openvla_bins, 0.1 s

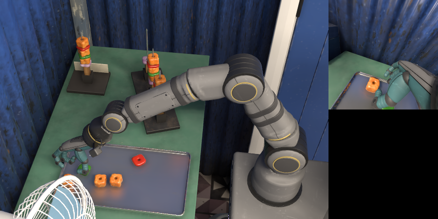R -244 160 1206, -15 90 42, -92 -28 26, 23, tips 13 14 91, 13 64 92, 6 36 62. Base. Camera 1814, 0 -68 -74

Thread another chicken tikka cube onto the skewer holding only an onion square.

126 134 129 128 126 125 74 128 128 128 128 128 128 128 128 128 128 128 128
